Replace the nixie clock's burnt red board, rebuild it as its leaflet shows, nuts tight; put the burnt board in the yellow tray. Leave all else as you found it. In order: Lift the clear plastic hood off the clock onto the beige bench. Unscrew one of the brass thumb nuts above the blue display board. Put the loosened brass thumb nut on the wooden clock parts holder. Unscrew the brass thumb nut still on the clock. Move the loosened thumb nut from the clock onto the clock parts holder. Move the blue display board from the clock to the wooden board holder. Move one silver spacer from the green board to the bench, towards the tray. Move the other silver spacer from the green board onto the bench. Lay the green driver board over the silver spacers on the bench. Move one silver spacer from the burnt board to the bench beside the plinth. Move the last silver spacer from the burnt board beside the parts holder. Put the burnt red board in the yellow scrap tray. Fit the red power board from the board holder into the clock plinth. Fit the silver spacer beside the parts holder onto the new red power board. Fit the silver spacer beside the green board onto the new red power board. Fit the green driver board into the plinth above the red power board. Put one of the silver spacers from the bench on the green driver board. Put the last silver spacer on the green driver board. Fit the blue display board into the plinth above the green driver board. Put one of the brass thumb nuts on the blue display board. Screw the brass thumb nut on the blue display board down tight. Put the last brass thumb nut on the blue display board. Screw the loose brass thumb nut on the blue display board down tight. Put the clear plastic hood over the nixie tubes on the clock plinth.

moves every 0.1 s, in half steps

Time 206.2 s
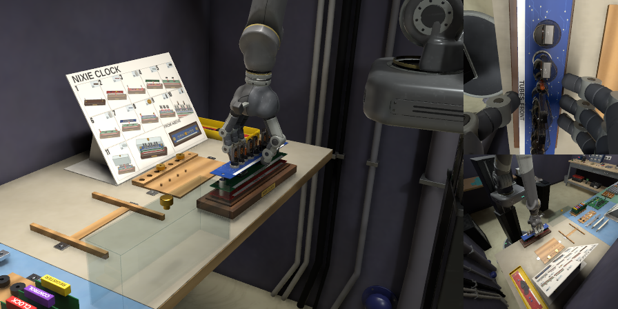C521 R517611534497600502416496554050t500461676i530535678m500535678r470535678e544447524

R500504498
R502506498
R500506500
hold
hold
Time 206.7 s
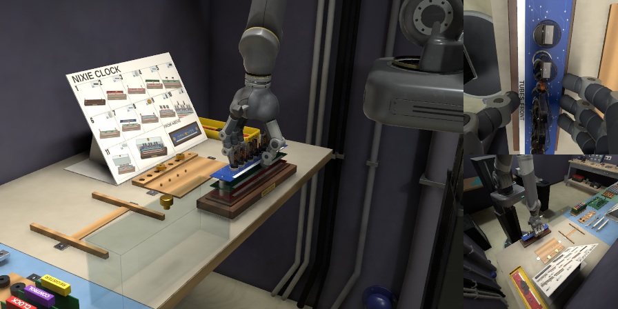C521 R517613534497600502416496554050t500461676i530535678m500535678r470535678e543448524

hold
R502504500
R502510500t500515497i500492499m500491498r500493499
Rt500505499i500497500m500497500r500498500
Rt500499500i500501500m500501500r500501500
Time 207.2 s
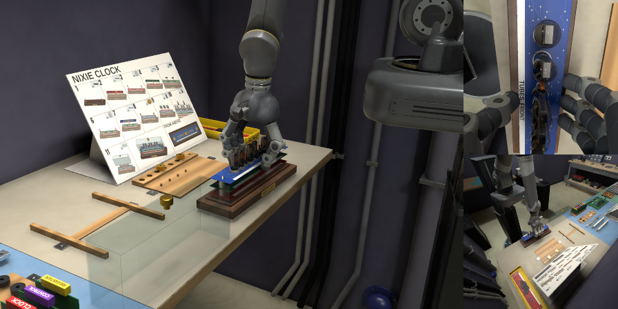C521 R517614534497600502416496554052t500460676i530535678m500535679r470536678e542449525

R500500500t500498500i500502500m500502500r500502500
Rt500497500i500503500m500503500r500503500
Rt500496500i500504500m500504500r500504500
Rt500495500i500505500m500506500r500505500
Rt500498500
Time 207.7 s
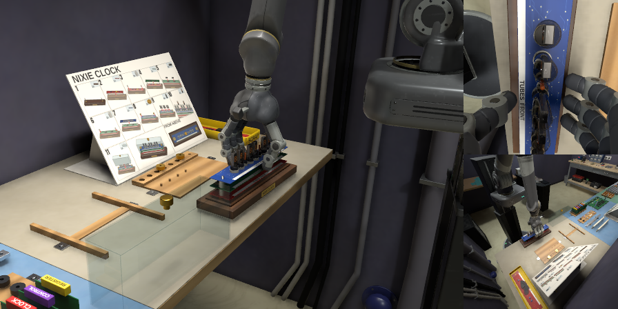C521 R517614534497600502416496554062t500455676i530540678m500541679r470541678e542449525

Ri500503500
hold
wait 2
R500490500
R500482500
hold
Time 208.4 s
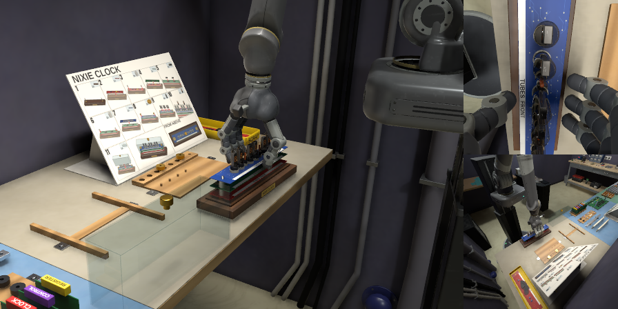C521 R517612534497600502416496554064t500455676i530542678m500543679r470542678e543447524

hold
R500500500
hold
Ri500501500r500501500
Rt500493502i500512502m500507501r500513502
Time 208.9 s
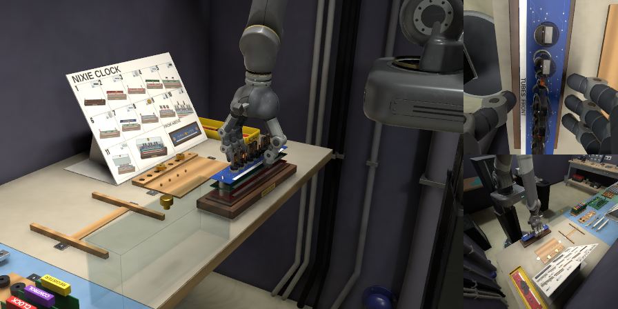C521 R517611534497600502416496554064t500455676i530542678m500543679r470542678e544447524

Rt500477505i500535501m500522504r500538501
Rt500462503i500561490m500536502r500556494
Rt500461498i500563480m500537498r500558484
Rt500473496i500545479m500526496r500545478
Rt500485496i500523485r500522486
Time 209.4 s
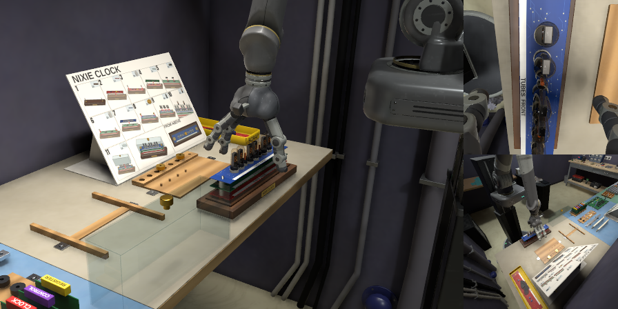C521 R517611534497600502416496554142t500417679i530610668m500582680r470607670e544447524

Rt500493497r500512490
Ri500504497
R500496500t500499499
R500474500
R500448500t500504500m500496500
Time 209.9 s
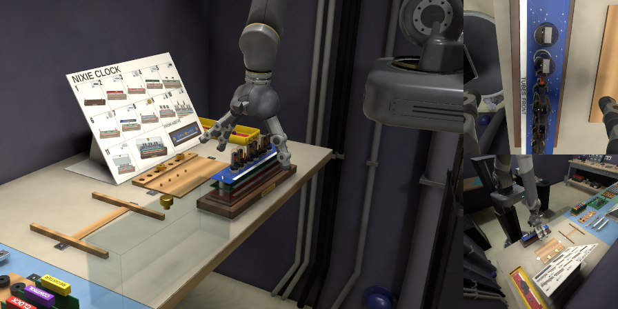C521 R517611534497600502416496554152t500408676i530625656m500590679r470624657e546445523

R500422500t500512500m500488500e574450488
R493412505500494500500t500512500e584450489
R469434529500470500500t500510499m500491499e553476510
R442468550498446498500t500507499m500490499e510506537
R426494564498432496500t500507499m500490499
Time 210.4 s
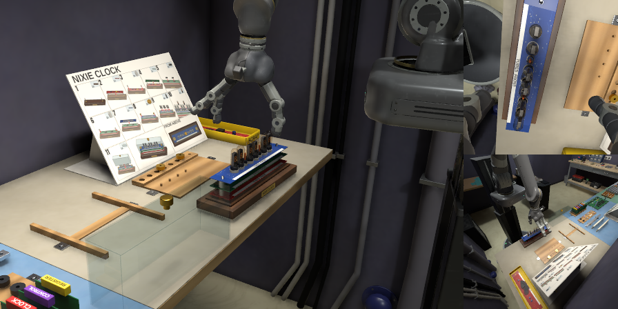C521 R511591540496600501406496533128t500422676i530625657m500574678r470625657e561437525

R424510568498428498500t500507500m500489500
R428528564500432500500t500507500m500488500
R433544559502436500500t500507500m500488500
R434554555502438500500t500508500m500488500
R436558553500440500500t500509500m500488500
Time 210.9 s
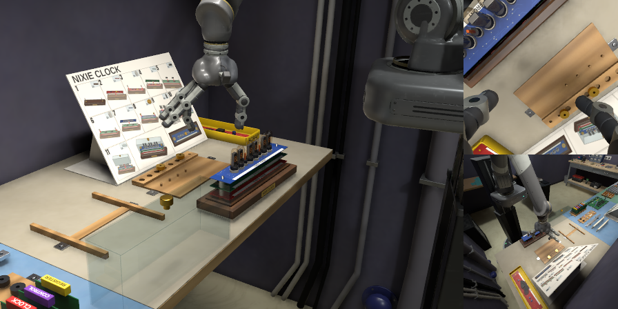C521 R491600557499600499405499469100t500432676i530625657m500556678r470625657e549452543

R439558556502440500500t500509500m500488496
R439558556502440500500t500509500m500488491
R438558551502442500500t500509500m500487484
R440556550502444502500t500510500m500488486
R451546543502454502500t500510500m500489492
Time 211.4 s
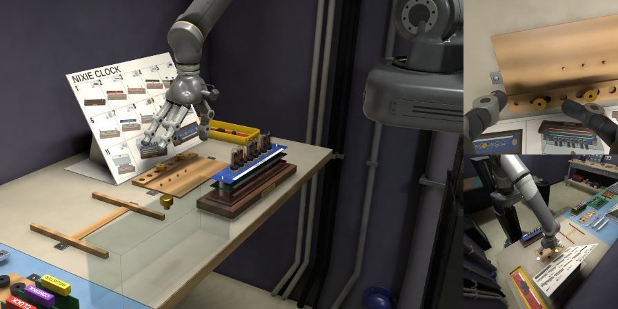C521 R474617572501600499438500422066t500445676i530625657m500534663r470625657e538475559

R466532530502466502500t500511492m500492497
R482516514502482502500t500512487
Rt500512484
Rt500512488
Rt500509493m500499500
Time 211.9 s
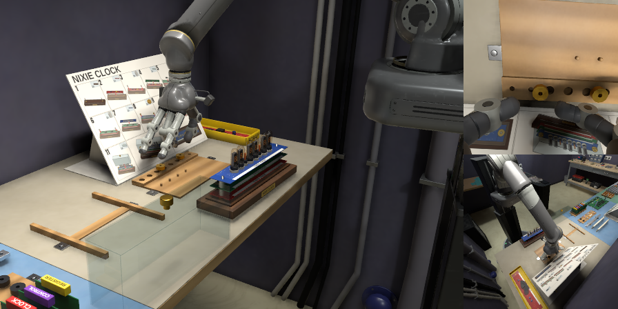C521 R469621577500600500451500413041t500462662i530625657m500527660r470625657e536481561

Rt500507498
Rt500497504m500499500
Rt500496504i500498502m500493498r500497503
R500504500t500503500i500499500m500500501r500500501
R500526500m500501501
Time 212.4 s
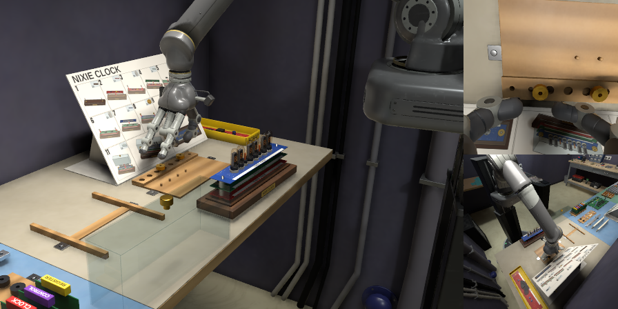C521 R469621576500600500450500413033t500466660i530624658m500523659r470624658e536481561

R498548500i500502498m500503501r500501499
R498550500
R500538500
R502520500
hold
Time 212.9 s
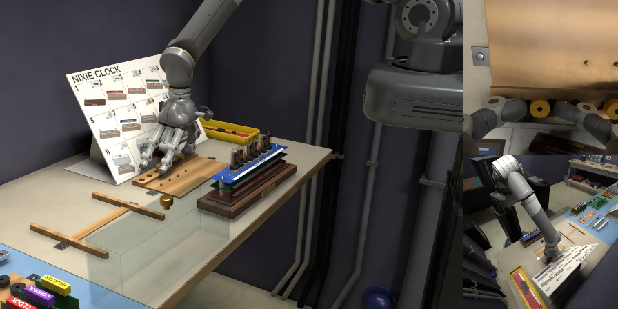C521 R469632576500600500450500413031t500471658i530622659m500526660r470624657e533489562

hold
Rt500504500i500502498m500495500
hold
Rt500504500m500495500
Rt500504500m500496500
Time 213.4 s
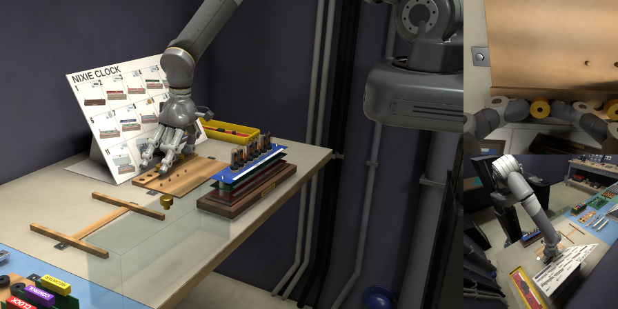C521 R469632576500600500450500413022t500475658i530621660m500521660r470624657e533489562

hold
Rt500500499m500499500
Rt500500498m500497498r500499501
Rt500502498i500499500m500494497r500494505
Rt500504498i500495504m500492496r500493506
Ri500493506r500492506
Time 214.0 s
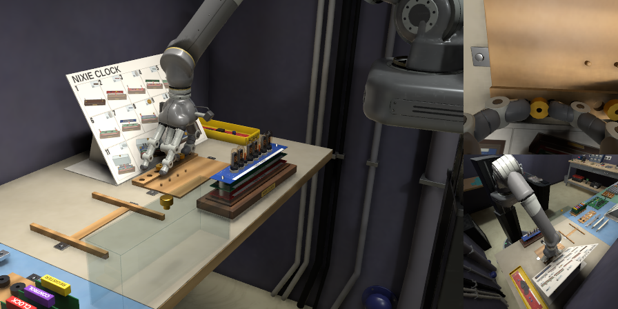C521 R469632576500600500450500413019t500476657i530617664m500518660r470620661e533489562

Rt500505498i500494504m500493497r500492506
Ri500496503r500492506
Ri500496503m500493497r500492505
R500496500i500494504r500492505
R500482500i500497502r500492505
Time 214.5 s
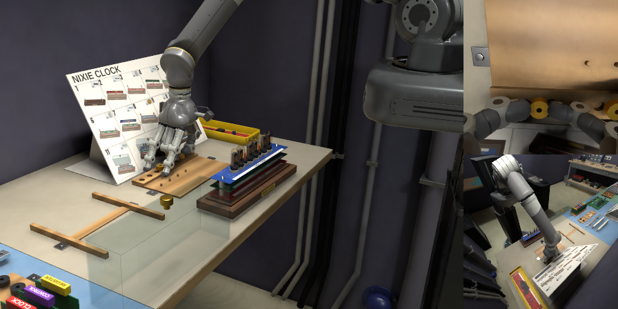C521 R469632576500600500450500413018t500476657i530609670m500518659r470608669e533489562

R502464500r500492505
R504440498i500499500r500492504
R512424497500504500500i500499500r500493503
R543438491500514500500i500498501r500495502
R574464482500526498500i500495502r500497502
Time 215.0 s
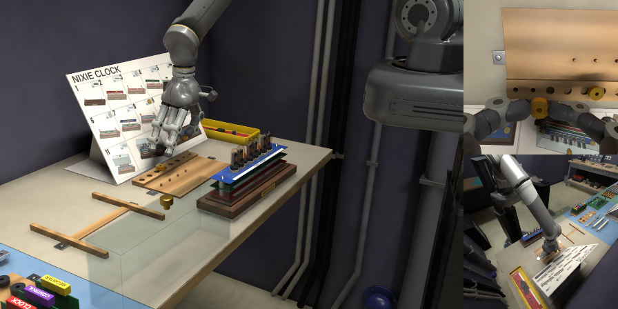C521 R473617575499600500446500416018t500476657i530606671m500518659r470597675e539475560

R591482482500530498500
R595488480498532500500i500495502
R595492478498532500500i500494503r500499500
R595492480500532498500
R593490478500532498500
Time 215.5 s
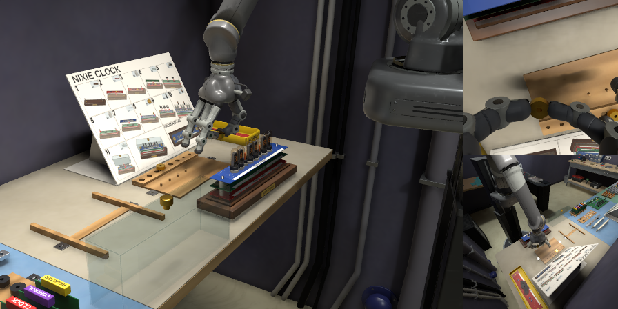C521 R499613570499600501423500436018t500476657i530597675m500518659r470594676e549460555

R593490478498530498500
R595492480498530500500
R595492480500532500500
R589492482500530498500
R578494483498526498500
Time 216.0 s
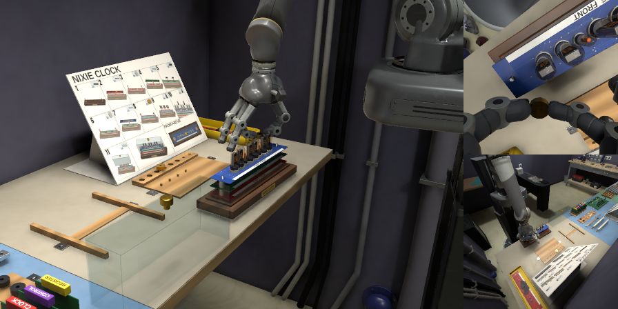C521 R523611564499600501409499460018t500476657i530596676m500518659r470595676e558449549

R558502488498520498500
R537510494500512498500
R515508496
hold
R500500500
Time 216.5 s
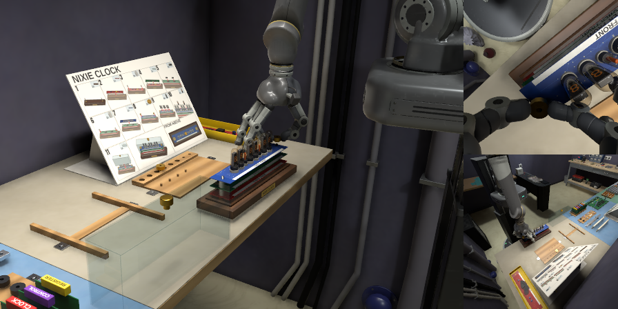C521 R534612562500600500404500472018t500476657i530595676m500518659r470595676e559448548

hold
hold
R500502498
R500504498
R500506498
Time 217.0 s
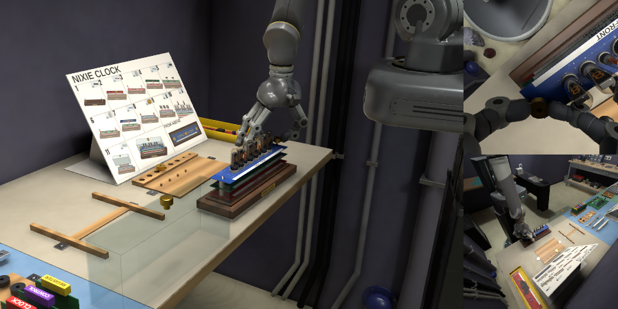C521 R535613562500600500404500472018t500476657i530595676m500518659r470595676e559448548

R500506500
R500504500
R500504500
hold
hold
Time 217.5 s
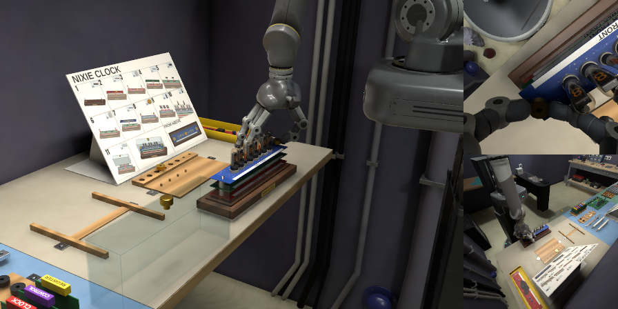C521 R534614562500600500404500472018t500476657i530595676m500518659r470595676e558449549

hold
R502502500500502500500
R502504500500510500500
R500502502500546500500
R500500502500586500500
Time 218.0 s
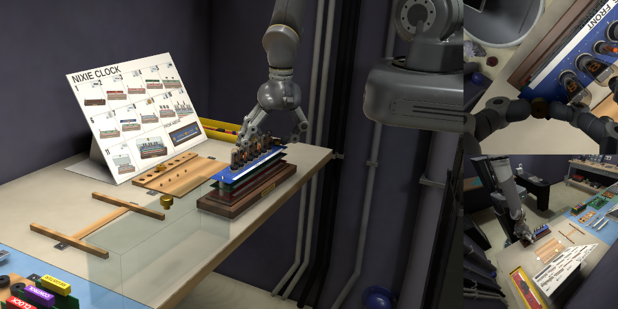C521 R535614562500600500400500497018t500477657i530595676m500518660r470595676e557450548

R502500500500604500500
R502500500500606500500
R502500500500606500500
R502500500500606500500
R502500500500606500500
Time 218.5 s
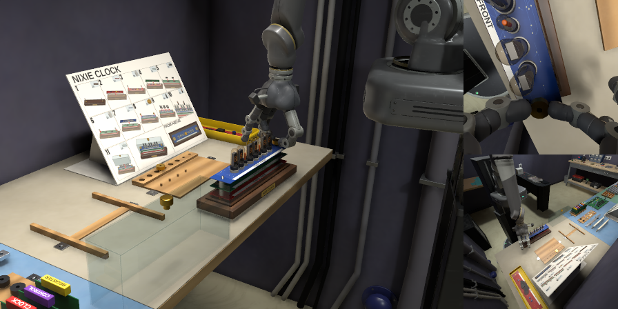C521 R535614562500600500447500585018t500477657i530595676m500518660r470595676e552450543

R504500500500600502500t500503499i500499500m500494498
R502500500500564502500t500501499m500498499
R502500500500516500500t500499500i500501500m500501500
R500500500500458500500t500498500i500501500m500502500
R500500498500412500500t500497500m500503500
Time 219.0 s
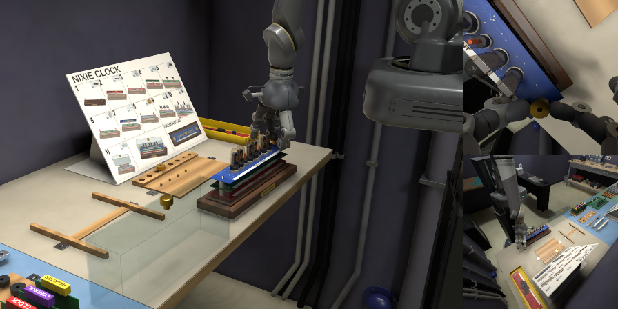C521 R535614562500600500461500592022t500475657i530596676m500520660r470595676e551450542

R500500500500394500500t500495500m500504500
R496500496500400500500
R488502481500438500500t500499500i500502499m500503500r500502499
R485502468500478500500i500515492r500515492
R506502466500496500500i500517490r500517491
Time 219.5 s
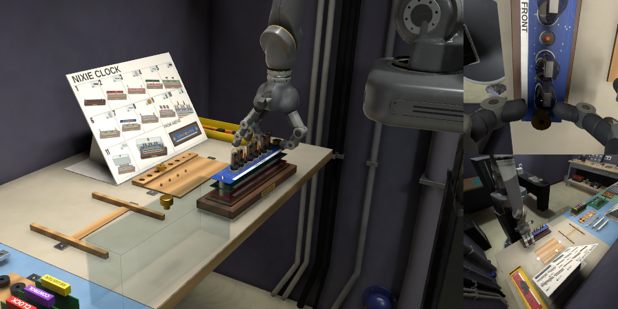C521 R533615557500600500415500553030t500472657i530604672m500525660r470603672e552450543

R529500477i500516490r500516490
R524500503i500514490r500515489
R503500527500500500500t500500501i500512491r500513490
R506500537
R518500534m500497499
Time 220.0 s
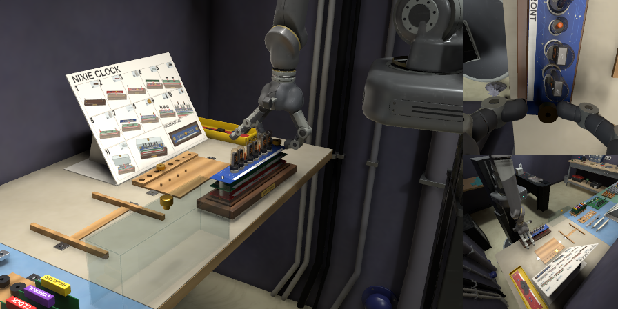C521 R537615561500600500415500553033t500472658i530622659m500529661r470623658e554449545

R532500522i500502498
R529500513m500495498
R487500527m500494498
R447500540i500503497m500493498
R458502517m500498500
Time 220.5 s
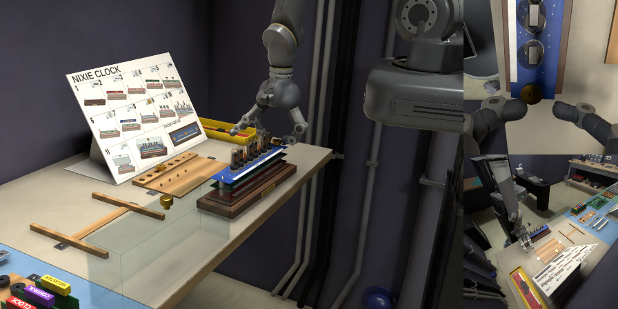C521 R534615568500600500415500553029t500471658i530621660m500524659r470624658e555451549

R490500481i500504496m500501501
R494498461
R480500462t500502499i500503497m500502500
R466500476
R467500488
